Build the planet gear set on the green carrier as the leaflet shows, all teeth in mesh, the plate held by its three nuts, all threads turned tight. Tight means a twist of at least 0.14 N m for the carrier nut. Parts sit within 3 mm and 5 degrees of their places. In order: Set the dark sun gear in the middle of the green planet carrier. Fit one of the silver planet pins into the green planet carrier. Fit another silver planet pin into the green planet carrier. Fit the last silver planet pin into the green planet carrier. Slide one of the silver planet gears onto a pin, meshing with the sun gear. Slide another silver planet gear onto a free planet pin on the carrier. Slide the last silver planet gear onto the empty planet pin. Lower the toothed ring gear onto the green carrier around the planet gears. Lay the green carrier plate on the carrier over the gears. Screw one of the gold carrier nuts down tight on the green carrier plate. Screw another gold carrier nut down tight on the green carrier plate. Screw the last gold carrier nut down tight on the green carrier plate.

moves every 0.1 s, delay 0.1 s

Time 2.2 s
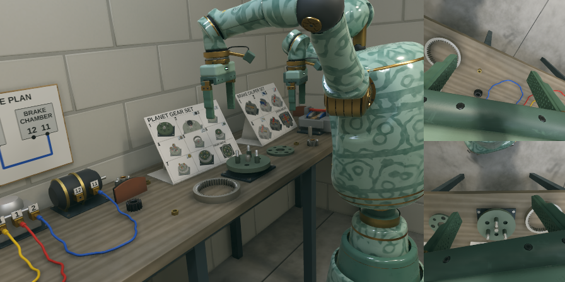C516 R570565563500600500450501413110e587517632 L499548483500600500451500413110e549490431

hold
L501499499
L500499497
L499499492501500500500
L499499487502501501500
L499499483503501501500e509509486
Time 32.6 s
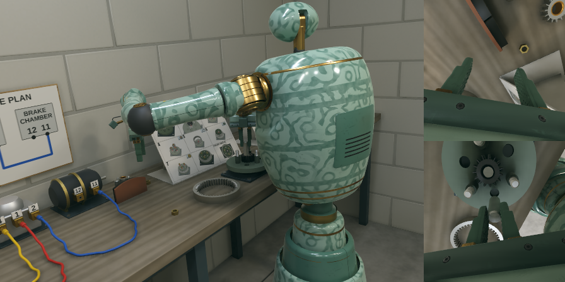C516 R524607588500600501598500480019e571557642 L422603569500600500496500600066e444551500

R500517500
R501510500
R501507500
R501506500
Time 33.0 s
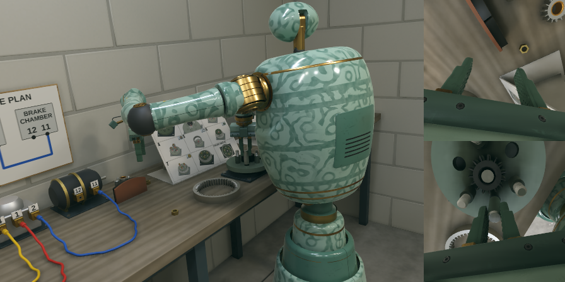C516 R524615588500600501598500480019e572562641 L422603569500600500496500600066e444551500

R500507500
R500508500
R500509500
hold
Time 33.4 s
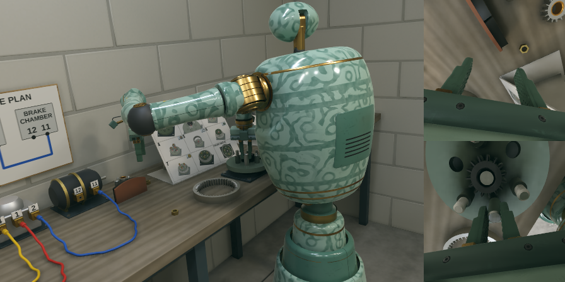C516 R524619588500600501598500480019e572564641 L422603569500600500496500600066e444551500

R501501500
hold
hold
R500501500501500500527 L488502500500498500480
R500499500 L474505501500496500500
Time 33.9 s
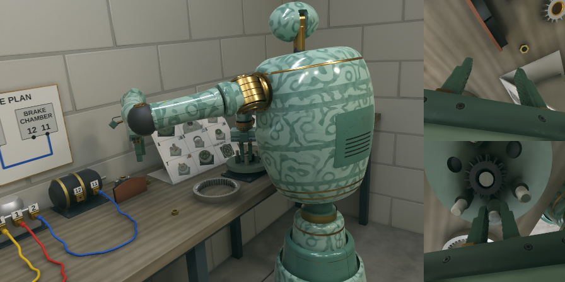C516 R524620588500600501598500480019e572565641 L422603569500600500496500600066e444551500

R500492500500500500500 L461508501500494500500
R501482501 L454510501500492500500
R504473506500502500500 L453515501500490500500
R509468512500504500500 L457519501500490501500
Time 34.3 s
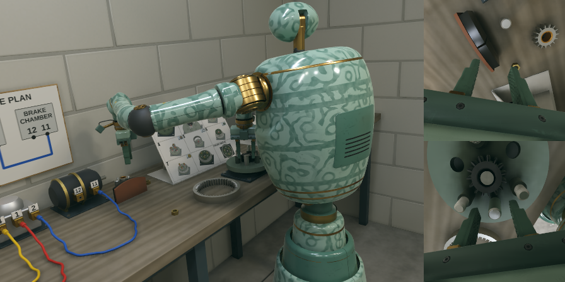C516 R524617588500600502598501480046e572562641 L406607570501600500487500599046e442554507

R518472526500508500500 L471521501499492501500
R526479538500511500500 L485520500499494502500
R530482544499513500500 L495512500500497502500
R531483544499514499500 L499503500
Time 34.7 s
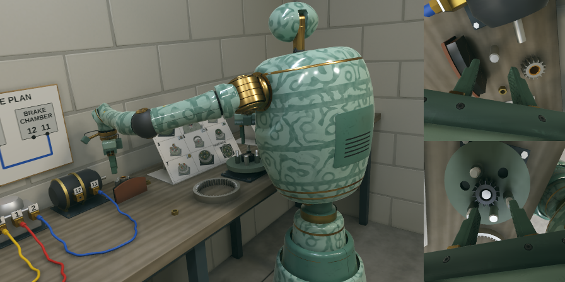C516 R531605599499600502595501469046e581556650 L394616570501600499475501597046e442559517

R530483544500514499500
R530483544500513499500
R531483545500513500500
R531482546500514500500e551491510
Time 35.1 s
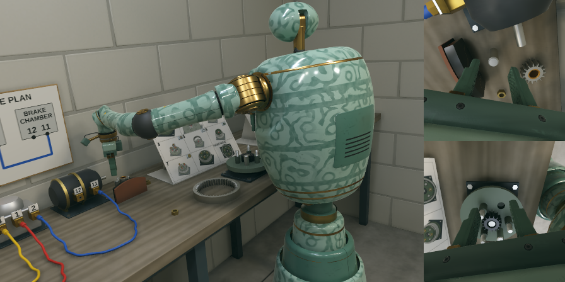C516 R544598617500600501587501451046e602551659 L393617570500600500475501597046e442559517

R531483545500514499500
R531483545500514499500
R531483545501514499500
R530483544501513499500
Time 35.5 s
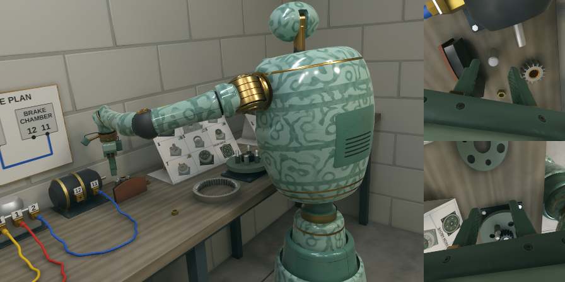C516 R558590636500600500575501434046e624547662 L393617570500600500475500597046e442559517

R530483545500513500500
R531483545500514500500
R531483544500514499500
R531482544501514499500
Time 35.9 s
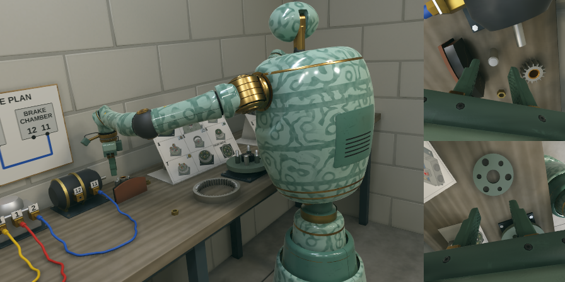C516 R571583655499600500560501420046e642542659 L393617570500600500475500597046e442559517

R531483544501513499500
R530483544500513500500
R530483545500514500500
R530483544501514499500
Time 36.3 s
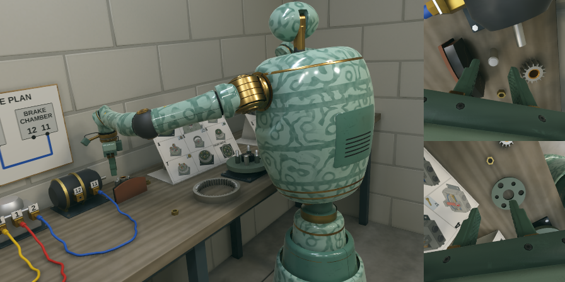C516 R584575674500600500543500410046e652538655 L393617570500600500475500597046e442559517

R531483544501513499500
R531483544500513499500
R531483544500514499500
R530483545501514499500
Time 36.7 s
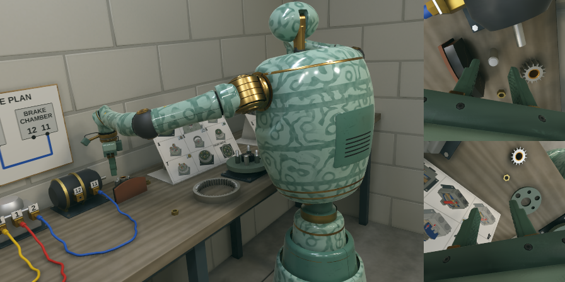C516 R598568693500600499524499403046e655534654 L393617570500600500475500597046e442559517

R530483544501513499500
R528483542501513499500
R523486534501511499500
R516490524501507499500
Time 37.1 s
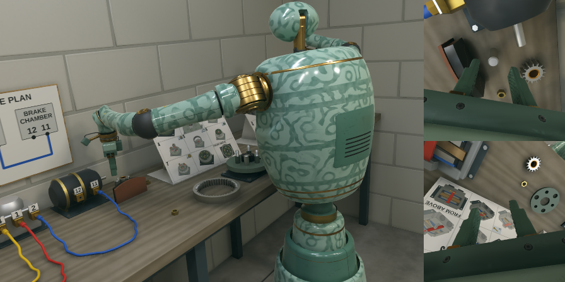C516 R611561711500600499504499400046e649528655 L393617570500600500475500597046e442559517

R509494513501504499500
hold
hold
hold
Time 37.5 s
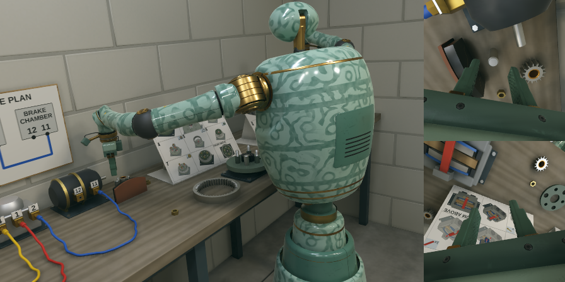C516 R615558718500600499496499400046e645525656 L393617570500600500475500597046e442559517

R500500500
L501501499
L502509499
L503518499
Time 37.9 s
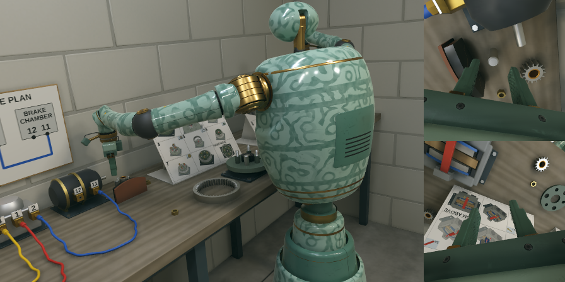C516 R615558718500600499497499400046e645525656 L393617570500600500475500597046e442559517

L503522500
L501521500
L501518500
L500513499
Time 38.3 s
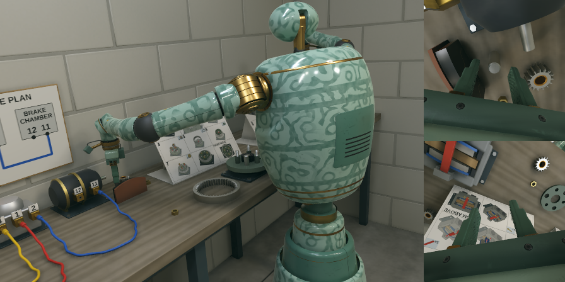C516 R615558718500600499497500400046e645525656 L394626570500600499475501597046e443562518

L500507499
hold
hold
L501499500500500500460
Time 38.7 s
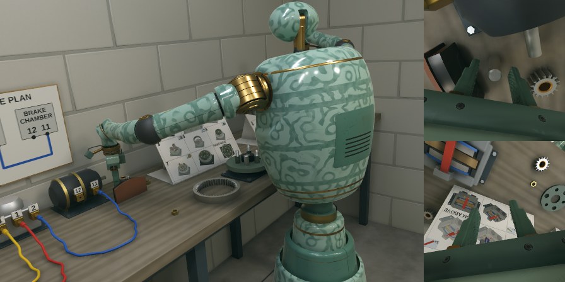C516 R615558718500600500497500400046e645525656 L394629570500600500475501597046e444564518

L500500500500500500460
L500500500500500500464
hold
L500498499
L500491499
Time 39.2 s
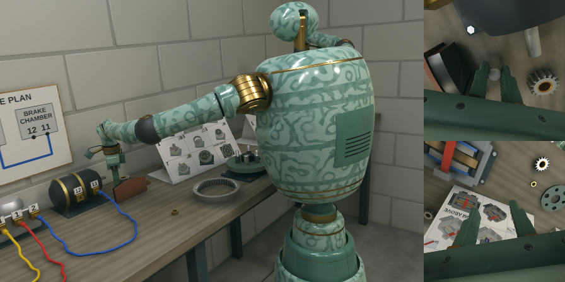C516 R615558718500600500497500400046e645525656 L394629570500600499475501597019e444564519

L500481500
L502469500501503500500
L505460500500506500500
L518460502500509500500
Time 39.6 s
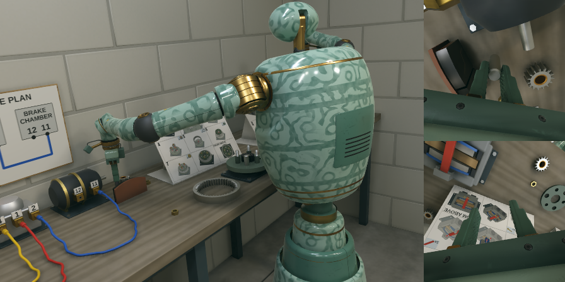C516 R615558718500600499497499400046e645525656 L394622570500600500477500597019e443561517

L534465505500512500500
L547476507500512499500
L553486508500511499500
L555492508500510499500
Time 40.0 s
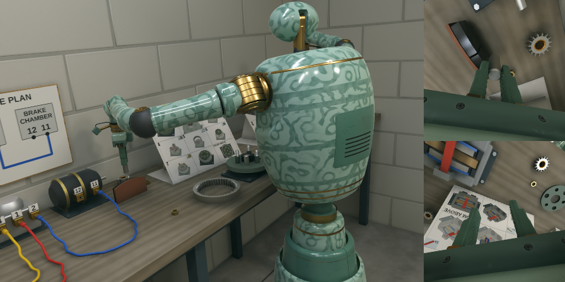C516 R615558718500600499497499400046e645525656 L407608572499600500492500600019e442556509

L556493508500510498500
L556493508500510498500
L555493509500510499500
L556493510500511499500
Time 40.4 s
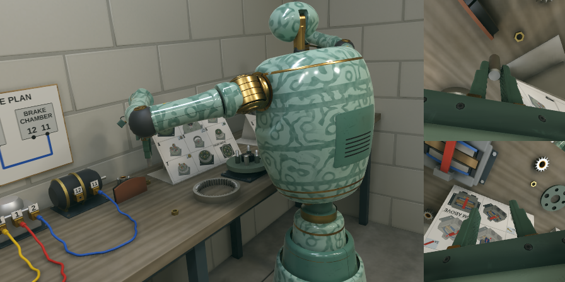C516 R615558718500600499497499400046e645525656 L430604575500600500507500600019e443554504

L556493510500511499500
L555493512499510499500
L554492515499510499500
L554492518500510499500
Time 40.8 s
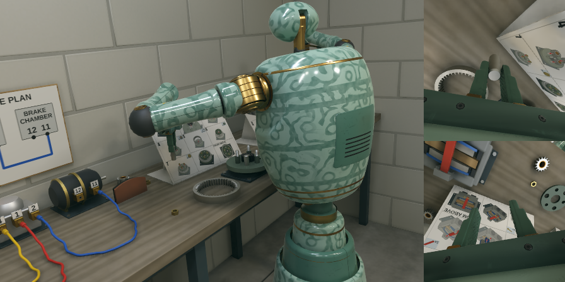C516 R615558718500600500497500400046e645525656 L453602579500600500522500597019e442555508

L553492520500510499500
L551493522500510499500
L550493524500511500500
L549492524500511500500
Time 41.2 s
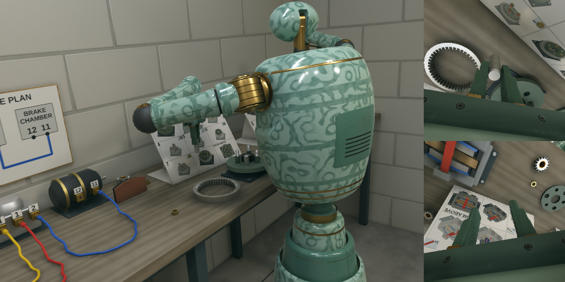C516 R615558718500600500497500400046e645525656 L476598588500600500537500593019e442556525

L549492524501510499500
L549492524501510499500
L549493524500510499500
L549497524500511499500
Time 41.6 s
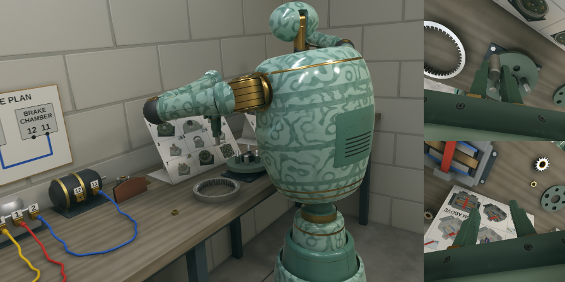C516 R615558718500600500497500400046e645525656 L498595598500600500551500586019e447554548

L546502523501511499500
L533510517501509500500
L518516509501507500500
L507512503500504499500
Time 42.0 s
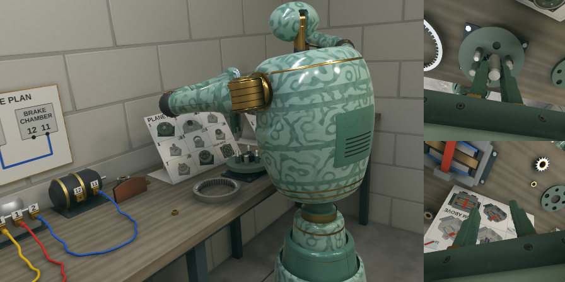C516 R615558718500600500497500400046e645525656 L516597607499600500564501577019e458554566

hold
hold
hold
L497510499
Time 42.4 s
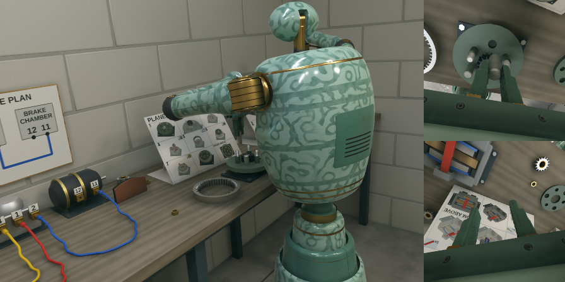C516 R615558718500600500497500400046e645525656 L518600608500600500566500575019e459557567

L495521499501500501500e501522493
L495528499
L496528500
L498523499
